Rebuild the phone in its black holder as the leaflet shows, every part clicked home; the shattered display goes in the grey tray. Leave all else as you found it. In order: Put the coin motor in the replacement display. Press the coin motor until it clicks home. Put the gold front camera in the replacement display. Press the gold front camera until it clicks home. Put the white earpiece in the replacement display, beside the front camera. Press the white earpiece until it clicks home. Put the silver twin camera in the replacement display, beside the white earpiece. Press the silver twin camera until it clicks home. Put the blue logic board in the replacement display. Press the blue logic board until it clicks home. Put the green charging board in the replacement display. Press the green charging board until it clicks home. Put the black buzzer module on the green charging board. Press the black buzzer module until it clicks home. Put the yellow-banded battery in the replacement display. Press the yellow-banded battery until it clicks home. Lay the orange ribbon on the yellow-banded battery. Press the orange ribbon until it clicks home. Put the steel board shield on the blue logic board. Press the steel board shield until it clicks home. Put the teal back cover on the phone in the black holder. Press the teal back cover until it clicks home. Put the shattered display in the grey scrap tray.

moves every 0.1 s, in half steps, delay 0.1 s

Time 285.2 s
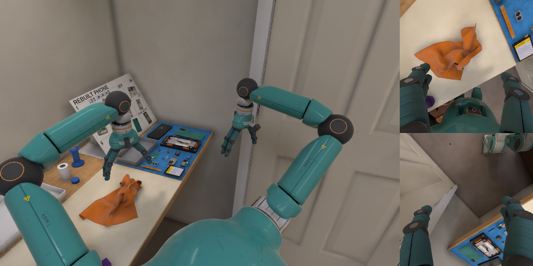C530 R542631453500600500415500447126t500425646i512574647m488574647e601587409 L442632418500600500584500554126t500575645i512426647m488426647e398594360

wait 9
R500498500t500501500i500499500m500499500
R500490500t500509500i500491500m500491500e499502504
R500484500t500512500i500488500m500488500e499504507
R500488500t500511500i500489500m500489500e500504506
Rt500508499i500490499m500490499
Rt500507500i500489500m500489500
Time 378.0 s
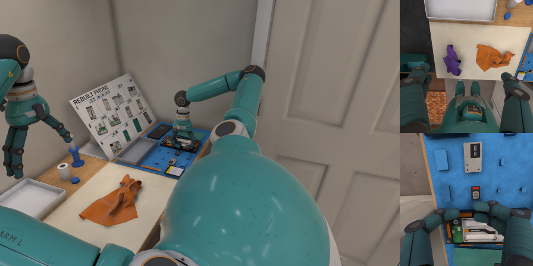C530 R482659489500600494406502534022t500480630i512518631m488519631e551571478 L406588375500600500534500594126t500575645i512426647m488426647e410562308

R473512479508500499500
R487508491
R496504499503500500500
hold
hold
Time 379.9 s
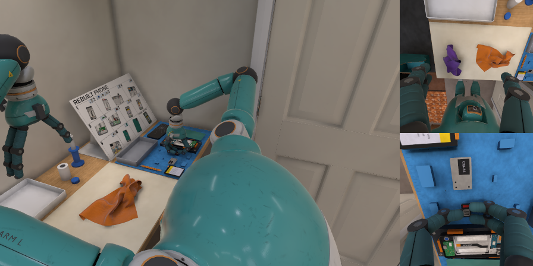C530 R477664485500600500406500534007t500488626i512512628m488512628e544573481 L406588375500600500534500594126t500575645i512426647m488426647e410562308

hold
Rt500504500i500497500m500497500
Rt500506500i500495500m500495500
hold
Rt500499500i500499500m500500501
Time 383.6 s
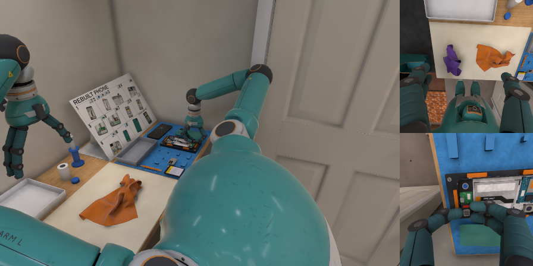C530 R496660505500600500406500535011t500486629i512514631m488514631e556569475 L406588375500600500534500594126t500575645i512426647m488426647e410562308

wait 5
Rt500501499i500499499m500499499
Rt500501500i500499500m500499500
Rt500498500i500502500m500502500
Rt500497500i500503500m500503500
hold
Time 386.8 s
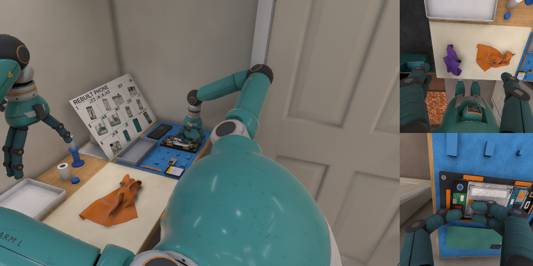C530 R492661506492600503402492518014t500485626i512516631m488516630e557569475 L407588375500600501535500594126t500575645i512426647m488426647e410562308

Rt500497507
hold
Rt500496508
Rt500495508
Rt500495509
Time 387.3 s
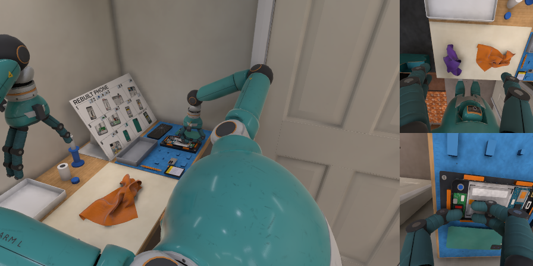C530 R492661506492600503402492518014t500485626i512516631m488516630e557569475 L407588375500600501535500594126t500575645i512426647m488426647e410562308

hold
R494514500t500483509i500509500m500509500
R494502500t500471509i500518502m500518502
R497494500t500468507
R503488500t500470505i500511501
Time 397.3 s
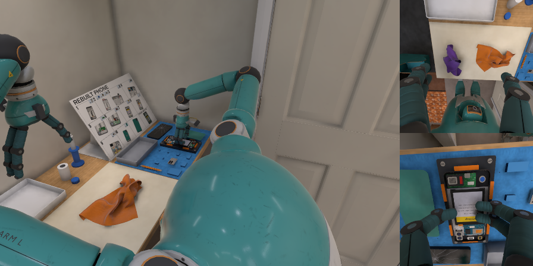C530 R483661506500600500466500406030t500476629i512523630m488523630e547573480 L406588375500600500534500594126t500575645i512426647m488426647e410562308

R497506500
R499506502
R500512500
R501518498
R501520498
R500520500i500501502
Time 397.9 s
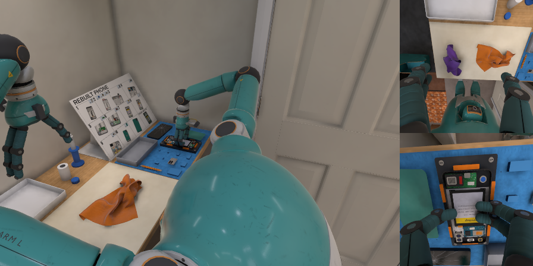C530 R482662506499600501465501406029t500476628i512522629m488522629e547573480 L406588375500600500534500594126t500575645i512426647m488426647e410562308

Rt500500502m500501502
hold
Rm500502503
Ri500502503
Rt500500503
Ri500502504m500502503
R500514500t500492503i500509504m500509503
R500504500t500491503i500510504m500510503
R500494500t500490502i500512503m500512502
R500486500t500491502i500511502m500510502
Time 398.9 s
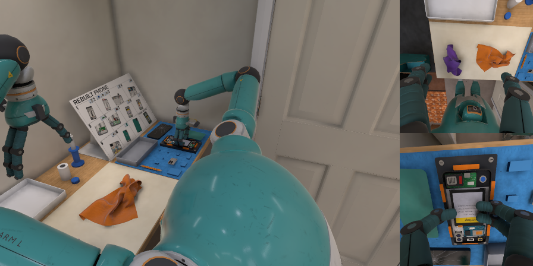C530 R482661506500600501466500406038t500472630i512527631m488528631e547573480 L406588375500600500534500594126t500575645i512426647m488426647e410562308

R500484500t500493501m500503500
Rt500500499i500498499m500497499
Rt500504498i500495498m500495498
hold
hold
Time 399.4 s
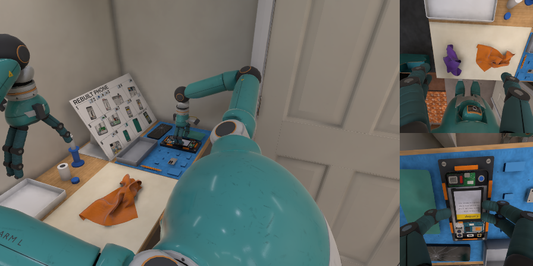C530 R482659506500600500465500406046t500468630i512531632m488530631e547572480 L406588375500600500534500594126t500575645i512426647m488426647e410562308

R492496488t500501500m500497500
R481494473t500508500i500491500m500489500
R467496450t500514500i500488500m500488500
R454500431t500512500i500488500m500488500
R445502414t500508500m500495500
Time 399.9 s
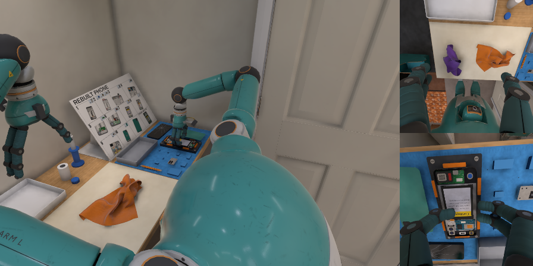C530 R477658498500600500465500406025t500478630i512522631m488520631e545573481 L406588375500600500534500594126t500575645i512426647m488426647e410562308

R438504406t500505500i500495500m500495500
R437506402t500495499i500497499m500497499
R438508404t500505494i500490495m500489495
R441508409t500502500i500498500m500499500e430514510
R446508419t500510496i500493497m500494497
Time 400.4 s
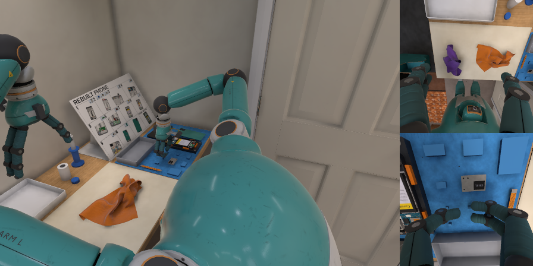C530 R461659473500600500466500406011t500484627i512512629m488511628e529578485 L406588375500600500534500594126t500575645i512426647m488426647e410562308

R456506435t500500503i500503503m500504503
R468510448t500499502i500502502m500503502
R478508465
R487508481
R494506492i500501500
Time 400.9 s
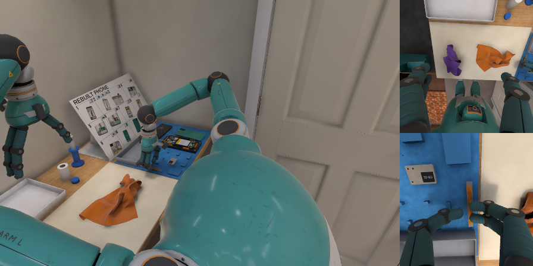C530 R451661459500600501466500406010t500486629i512513631m488513631e518580485 L406588375500600500534500594126t500575645i512426647m488426647e410562308

hold
hold
hold
hold
R501506498
R501510498
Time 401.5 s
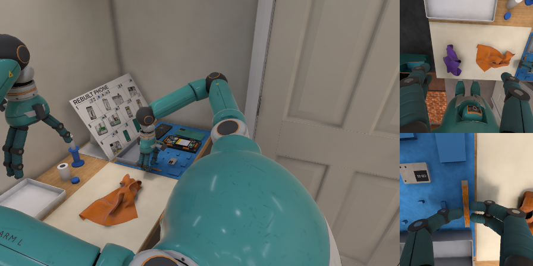C530 R451662458500600500465500406011t500486630i512514631m488513631e517581485 L406588375500600500534500594126t500575645i512426647m488426647e410562308

R501512498
R500510500
R500506500
hold
hold
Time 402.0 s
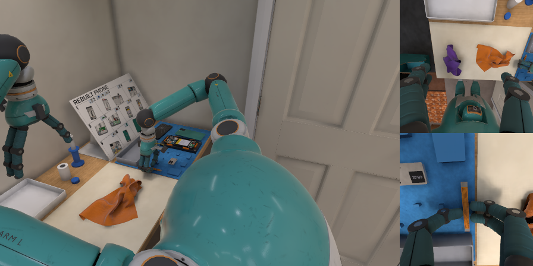C530 R451664458500600500466500406011t500486630i512514631m488513631e517581485 L406588375500600500534500594126t500575645i512426647m488426647e410562308

Rt500504500i500496500m500496500
Rt500505500i500495500m500495500
Rt500505500i500495500m500495500
Rt500504500i500495500m500495500
Rt500500499i500499499m500499499
R500502500
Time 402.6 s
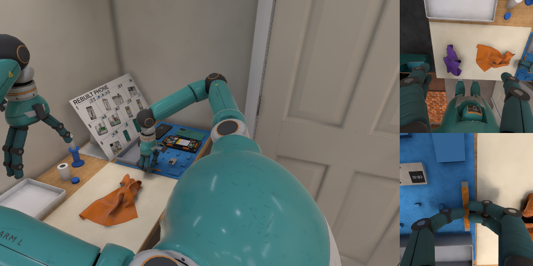C530 R451664458500600500466500406004t500489631i512510632m488510632e517581485 L406588375500600500534500594126t500575645i512426647m488426647e410562308

Ri500499498m500499498
Rt500502499i500498499m500498499
hold
hold
R500494500
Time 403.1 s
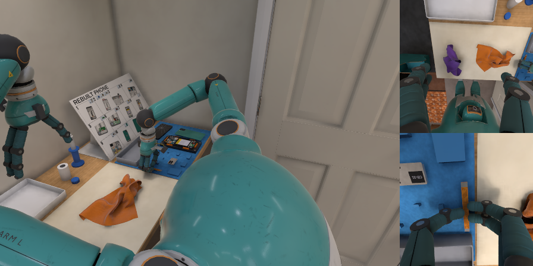C530 R451664458500600500466500406004t500488630i512510631m488510631e517581485 L406588375500600500534500594126t500575645i512426647m488426647e410562308

R502490504
R511486518
R525486535
R542488561500502500500
R555490583
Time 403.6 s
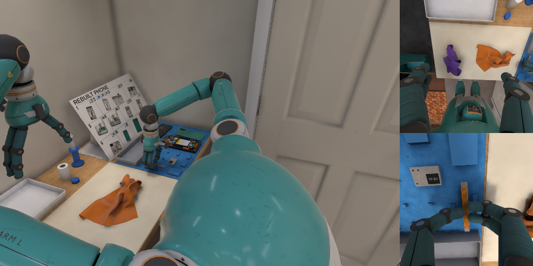C530 R454661463500600500465500406004t500488630i512509631m488509631e521580485 L406588375500600500534500594126t500575645i512426647m488426647e410562308

R568490599500504500500
R572490606
R572492606
R566494598501502498500
R555496586
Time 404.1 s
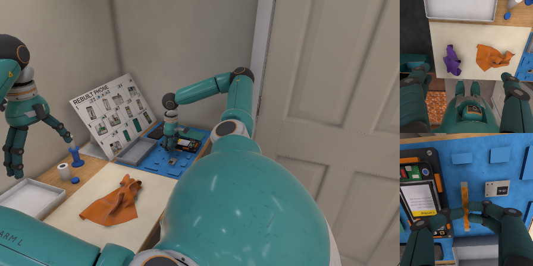C530 R473659490499600500463500407004t500488630i512509631m488509631e541574482 L406588375500600500534500594126t500575645i512426647m488426647e410562308

R544498568501502498500
R530502545500502500500
R517504526
R506504511
hold
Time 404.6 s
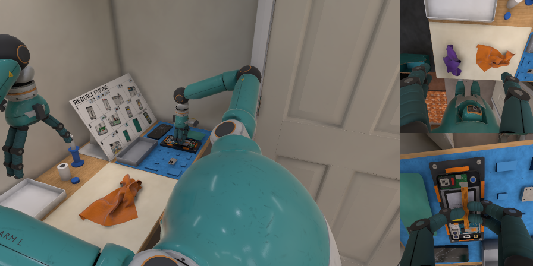C530 R482659504500600500462500408004t500488630i512509631m488509631e547572480 L406588375500600500534500594126t500575645i512426647m488426647e410562308

R500500500
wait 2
R498504499
R498510499
R498510499
R500508500
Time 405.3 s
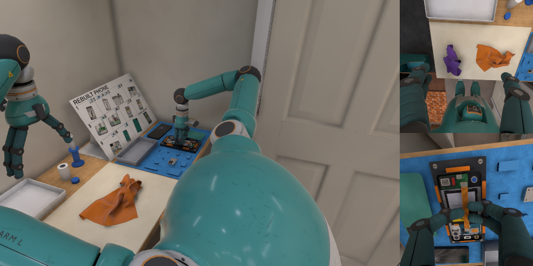C530 R482660504500600500462500408004t500488630i512509631m488509631e547572480 L406588375500600500534500594126t500575645i512426647m488426647e410562308

hold
R500502500
hold
hold
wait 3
Rt500501499i500499500m500499500
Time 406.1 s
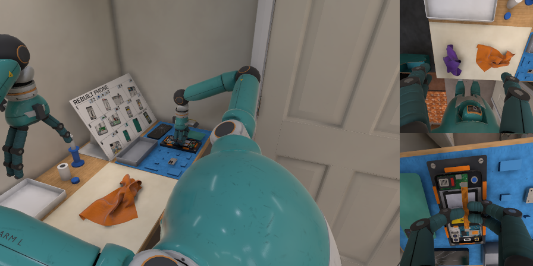C530 R482661504500600500462500408004t500488630i512509631m488509631e547572480 L406588375500600500534500594126t500575645i512426647m488426647e410562308

Rt500499500i500499500m500499500
Rt500498500i500502500m500502500
hold
Ri500503500m500503500
hold
hold
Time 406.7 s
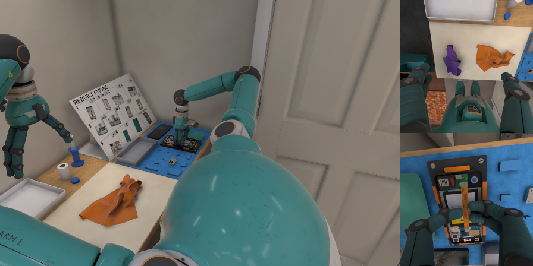C530 R482661504500600500462500408009t500486630i512512631m488512631e547572480 L406588375500600500534500594126t500575645i512426647m488426647e410562308

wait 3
R500496500
R500494503501500498500
R504494511510500495500
R507498519517500493500
R507504514
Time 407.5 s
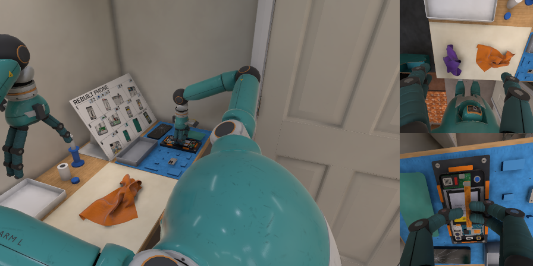C530 R483660506503600507462507408009t500486630i512512631m488512631e547572480 L406588375500600500534500594126t500575645i512426647m488426647e410562308

R503506505504500498500
R500504500501496498500
R500504500500492500500
R500510500
R502514501500498500500
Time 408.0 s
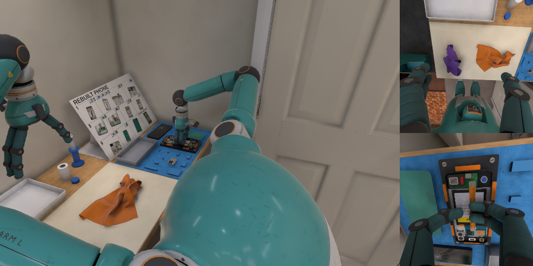C530 R483661507503600508465509407008t500486630i512512630m488512630e546572480 L406588375500600500534500594126t500575645i512426647m488426647e410562308

R503518500
R502518501
R503518503
Rt500501500i500502503m500502503
hold
Ri500503504m500503504
hold
Ri500503505
R503516503t500495500i500509505m500509505
R502506504t500485501i500520504m500520504
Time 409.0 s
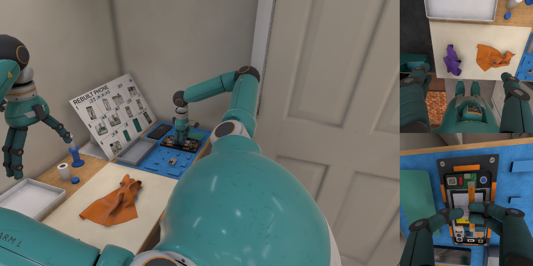C530 R483661506502600508465509407006t500487629i512511628m488510629e546572480 L406588375500600500534500594126t500575645i512426647m488426647e410562308

R502494504t500481500i500528504m500528504
R500486500t500486500i500529503m500529503
R500482494t500494499i500522500m500522500
R495486482500500500500i500502499m500504499
R488494463497500500500i500492498m500493498
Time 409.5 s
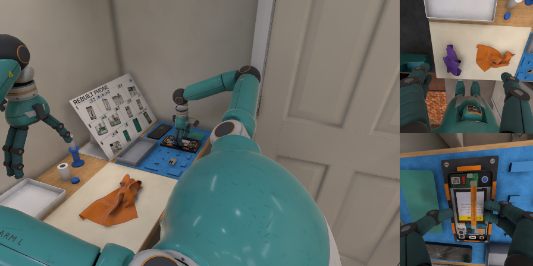C530 R483658506503600508465509407055t500469629i512541632m488541632e547572480 L406588375500600500534500594126t500575645i512426647m488426647e410562308

R481504436496500502500i500489499m500489499e502504501
R477508414493500502500e497508503
R474510403493500502500
R472512401493500502500i500498500m500498500
R474510411493500502500
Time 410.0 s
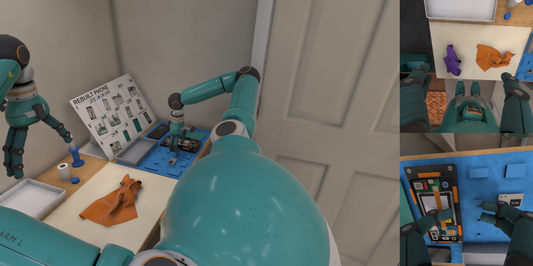C530 R477660485501600504465504406044t500469629i512531631m488531631e545573481 L406588375500600500534500594126t500575645i512426647m488426647e410562308

R479510426495500503500
R485508450496500502500
R492506469
R496504486
hold
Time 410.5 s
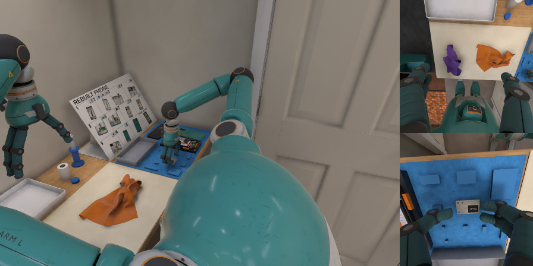C530 R473662470500600500465501406044t500469629i512530631m488530631e541575482 L406588375500600500535500594126t500575645i512426647m488426647e410562308

hold
hold
hold
R500506500
R499512502
R499512502
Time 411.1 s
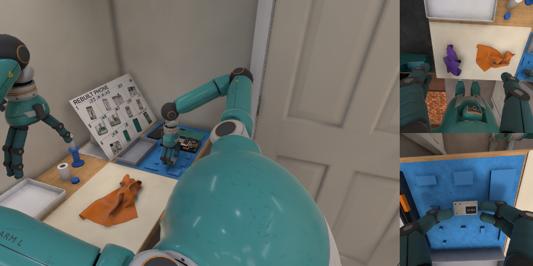C530 R472663470500600500465500406044t500469629i512530631m488530631e540575482 L406588375500600500534500594126t500575645i512426647m488426647e410562308

R500510500499500502500
hold
R500504500
R500502500
hold
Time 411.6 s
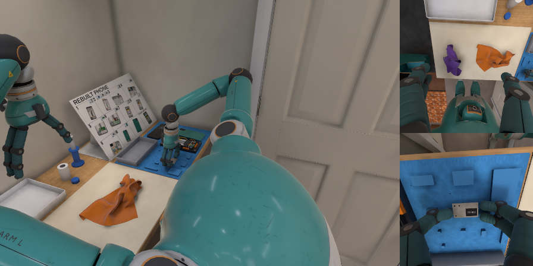C530 R472665470500600500465500406044t500469629i512530631m488530631e540575482 L406588375500600500534500594126t500575645i512426647m488426647e410562308

hold
Rt500506500i500495500m500495500
hold
Ri500495500m500495500
Rt500499500i500499500m500499500
Rt500500499i500499499m500499499
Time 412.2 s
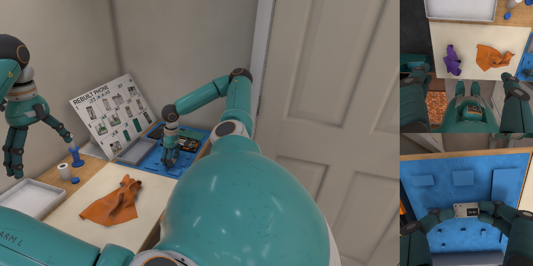C530 R472664470499600500465500406037t500472629i512526631m488527631e540575482 L406588375500600500534500594126t500575645i512426647m488426647e410562308

hold
Rt500501499i500498499m500498499
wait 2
R500494500i500499500m500499500
R499488504t500502500
R497484519
R496482539
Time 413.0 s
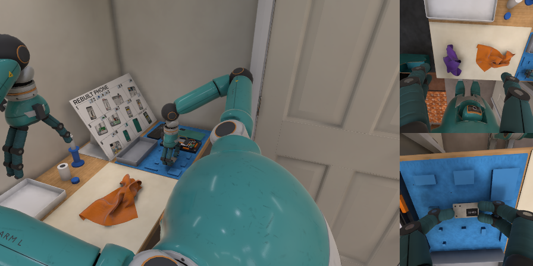C530 R472662472499600500465500406037t500472629i512526630m488526630e541575482 L406588375500600500534500594126t500575645i512426647m488426647e410562308

R493482566
R491484590
R490486600
R488490601501500498500
R489494591
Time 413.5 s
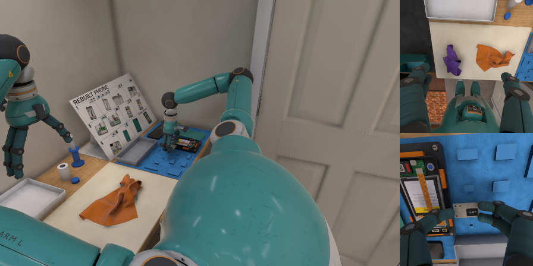C530 R470658495500600500465500406037t500472630i512526631m488526631e540575483 L406588375500600500535500594126t500575645i512426647m488426647e410562308

R491498574
R494502553
R496506531
R499506513
hold
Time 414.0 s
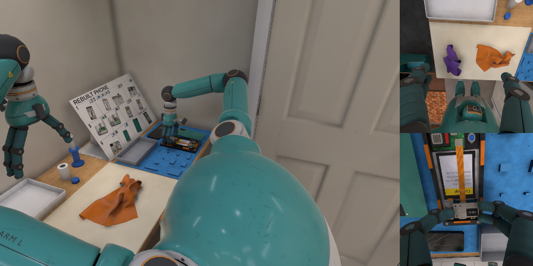C530 R468659508500600500465500406037t500472630i512526631m488526631e536577484 L406588375500600500534500594126t500575645i512426647m488426647e410562308

R500500500
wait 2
R498504499
R498508499
R500508500
R500506500
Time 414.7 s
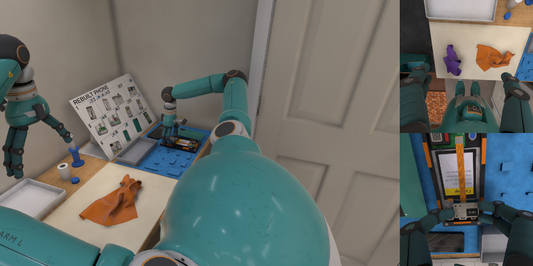C530 R468660507500600500465501406037t500472630i512526631m488526631e535577484 L406588375500600500534500594126t500575645i512426647m488426647e410562308

hold
R500502500
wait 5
Rt500501500
Rt500499500i500499500m500499500
Rt500498500i500502500m500502500
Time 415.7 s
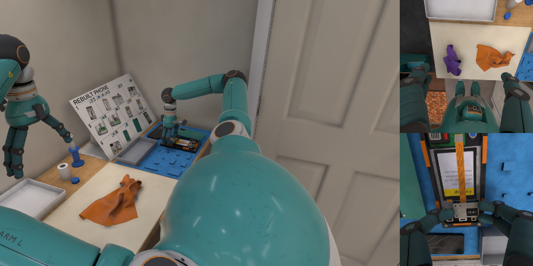C530 R468661508500600500465501406037t500472630i512526631m488526631e535578484 L406588375500600500534500594126t500575645i512426647m488426647e410562308

Rt500497500i500503500m500503500
Rt500498500
hold
R500498500
R500496500
R500494500
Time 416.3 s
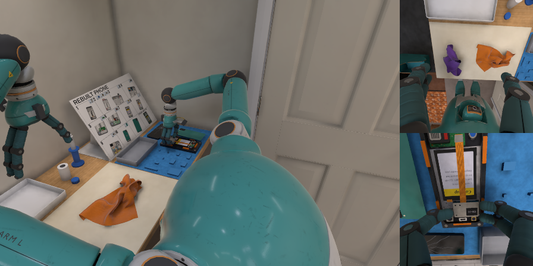C530 R468660508500600500465501406042t500470630i512529631m488529631e535578484 L406588375500600500534500594126t500575645i512426647m488426647e410562308

hold
hold
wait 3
Rt500507500i500495500m500495500
hold
R502500501i500495500m500495500
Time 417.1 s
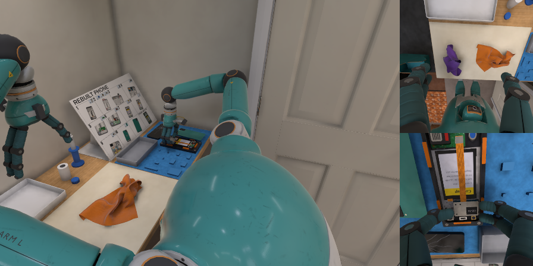C530 R468660508500600500465501406038t500472630i512527631m488527631e535577484 L406588375500600500534500594126t500575645i512426647m488426647e410562308

Ri500495500m500495500
Rt500501500i500495500m500495500
Rt500496500i500499500m500499500
Rt500504497i500495498m500495498
Rt500502500i500499500m500499500
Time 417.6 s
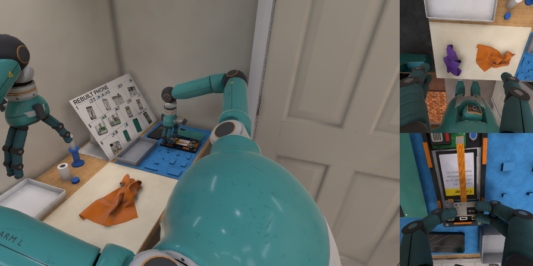C530 R468660508500600500465501406029t500475629i512521630m488521630e536577484 L406588375500600500534500594126t500575645i512426647m488426647e410562308

Rt500508497i500494498m500494498
Rt500515493i500487495m500487495
Rt500502499i500498499m500498499
Rt500496503i500504502m500504502
R500502503
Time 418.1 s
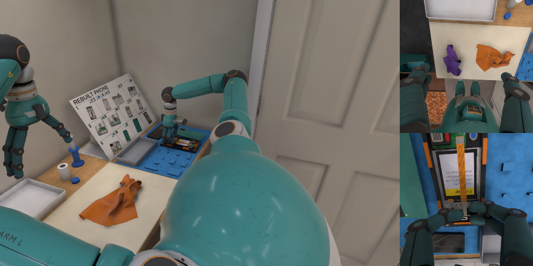C530 R468660508500600500465501406010t500486625i512513627m488513627e536577484 L406588375500600500534500594126t500575645i512426647m488426647e410562308

hold
hold
hold
R502504501
R502510501i500501500
R500514500
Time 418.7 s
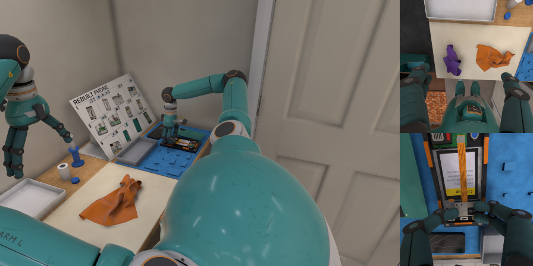C530 R469661508500600500465501406023t500479629i512519630m488519630e535578484 L406588375500600500534500594126t500575645i512426647m488426647e410562308

R501518498
R501522498i500501501m500501501
R501524498t500500501
R501526498i500501502m500501502
hold
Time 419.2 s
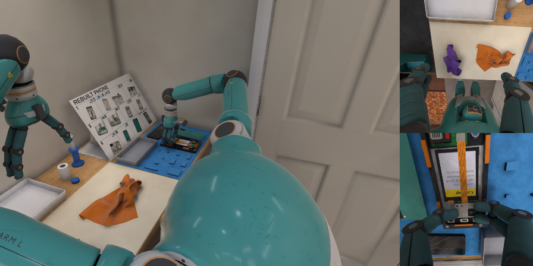C530 R469661508499600501465501406024t500479628i512519629m488519629e535578484 L407588375500600501535500594126t500575645i512426647m488426647e410562308

Rt500504500i500498501m500498501
Rt500508498i500495499m500495499
Rt500511496i500493498m500492498
Rm500493498
Rt500504500i500496501m500496501
R505510507t500499502i500499502m500499502
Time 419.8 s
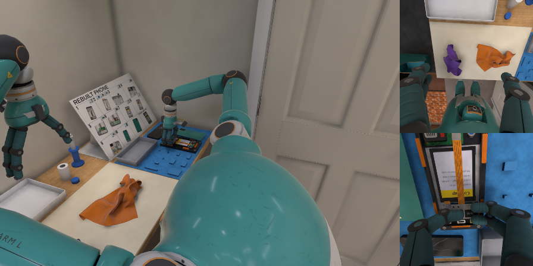C530 R468662507499600500466500406009t500489624i512514626m488514626e535578484 L406588374500600501534500594126t500575645i512426647m488426647e410562308

R503498508t500493504i500504504m500504504
R503486508t500486505i500510504m500510504
R503478505t500486504i500511503m500511503
R502474501
R498474499
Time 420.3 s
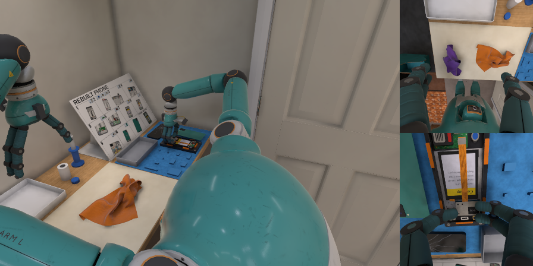C530 R469659508500600500465500406030t500476630i512523630m488523630e536577484 L406588375500600500535500594126t500575645i512426647m488426647e410562308

R500474500
R499476502
R500482500
hold
hold
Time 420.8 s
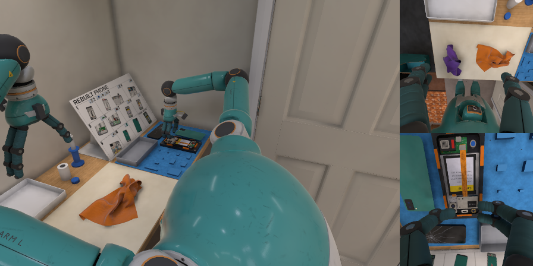C530 R469653508500600500465500406036t500473630i512526630m488526630e537576483 L406588375500600500534500594126t500575645i512426647m488426647e410562308

hold
Rt500498501i500502502m500502502
Rt500489510i500512510m500512510
Rt500472517i500529517m500530517
Rt500462514i500537514m500537514
Rt500466506i500532507m500532507
Rt500477500m500519501
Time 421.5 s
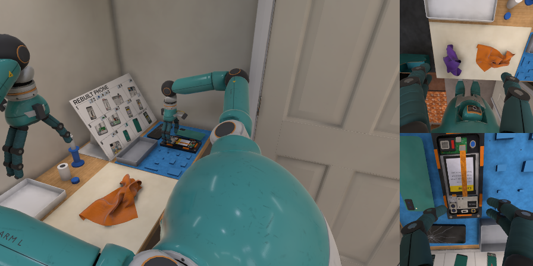C530 R469653508500600500465500406087t500448646i512552646m488552647e537576483 L406588375500600500534500594126t500575645i512426647m488426647e410562308

Rt500489498i500511499m500511499
hold
hold
R502496501t500508500i500491500m500492500
R503494505t500514500i500488500m500488500
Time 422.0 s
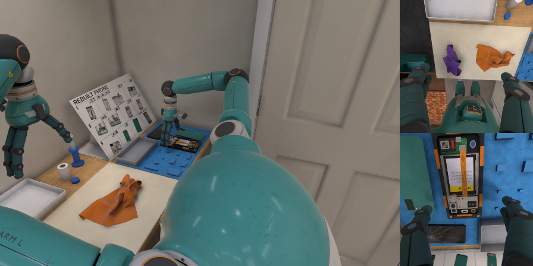C530 R469653508500600500465500406126t500426645i512573647m488573647e537576483 L406588375500600500534500594126t500575645i512426647m488426647e410562308

R508494509500502500500i500489500
R512496511t500509499i500490499m500490499
R515498513500502500500t500505500i500489500m500490500
R515498516t500505500i500489500m500489500
R518500519500502500500t500505500i500488500m500488500
